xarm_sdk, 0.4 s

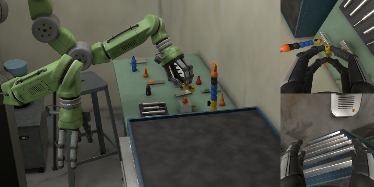R 360 -285 127, 0 0 -100, 0 100 0, 126, tips 18 -74 147, 18 74 147, -18 74 147, -18 -74 147. L 614 252 135, 54 -29 -79, -72 32 -62, 10, tips 18 13 146, 18 -13 146, -18 -5 145, -18 5 145. Base. Camera 834 -1397 835, -22 89 -41, 98 22 -5
right.set_servo_cartesian([359.9, -284.5, 127.4, 180.0, -0.1, 180.0])
right.set_gripper_position(850)
right.move_thumb(18.4, -73.8, 146.7)
right.move_index(18.4, 73.6, 146.7)
right.move_middle(-18.4, 73.6, 146.7)
right.move_ring(-18.4, -73.6, 146.7)
left.set_servo_cartesian([613.9, 252.3, 134.6, -142.0, -1.7, -115.7])
left.set_gripper_position(65)
left.move_thumb(18.4, 12.7, 146.0)
left.move_index(18.4, -13.0, 146.0)
left.move_middle(-18.4, -5.2, 145.3)
left.move_ring(-18.4, 5.2, 145.3)
base.move(0.0, 0.0, 0.0)

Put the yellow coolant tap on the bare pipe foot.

right.set_servo_cartesian([359.9, -284.6, 127.4, 180.0, -0.1, 180.0])
left.set_servo_cartesian([607.5, 280.8, 138.6, -144.4, -22.9, -104.7])
left.set_gripper_position(0)
left.move_thumb(18.4, -2.0, 139.1)
left.move_index(18.4, 8.7, 136.1)
left.move_middle(-18.4, 14.5, 134.4)
left.move_ring(-18.4, -14.6, 134.4)
